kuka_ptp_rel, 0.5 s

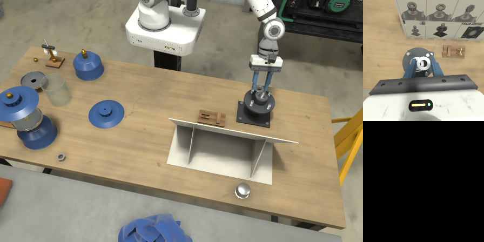R joints -68 37 95 -33 39 -100, 360 548 198, 40 9 -91, 22 -98 0, 37. Torso joints 614. Base. Camera 1130 418 989, -54 -13 -83, -28 96 4

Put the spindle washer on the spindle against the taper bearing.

PTP_REL {A1 -1.53, A2 2.01, A3 -2.82, A4 0.41, A5 1.24, A6 0.53}
GRIP(26.9)
